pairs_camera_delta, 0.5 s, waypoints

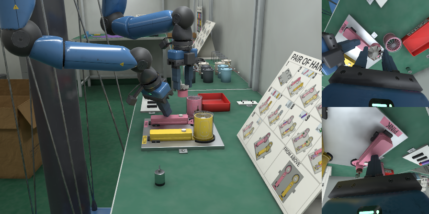R 21 16 1054, 38 69 61, -71 -21 67, 0. L 76 -78 1078, 2 95 31, 81 -20 54, 41. Base. Camera 1201, -2 -95 -31

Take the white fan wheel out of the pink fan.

R: position x=-1 y=+10 z=+2 rotation rx=-0.5 ry=-0.3 rz=+0.7 | L: position x=-17 y=+46 z=+96 rotation rx=+0.2 ry=+0.0 rz=+0.1 grip=-11 | base forward=+0 left=+0 turn_left=+0.0
